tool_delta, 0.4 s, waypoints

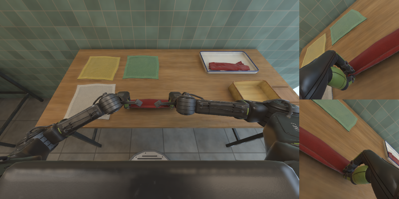R 122 547 310, 1 100 1, 1 -1 100, 0, tips 15 38 126, 24 48 125, 8 49 127, -10 43 56, -22 41 51. L -123 547 312, 4 100 0, -1 0 -100, 0, tips 16 -34 123, 23 -47 125, 5 -44 124, -11 -43 56, -22 -42 51. Base. Head 0 57. Camera 585, 0 84 54, 100 0 0

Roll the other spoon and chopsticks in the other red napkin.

R500494506501500499501t501523491i497492497m497490495r499500500l501499501 L500506508500499500500t501487496i498507497m500506497r500500500l501501500 B500501500 E498499
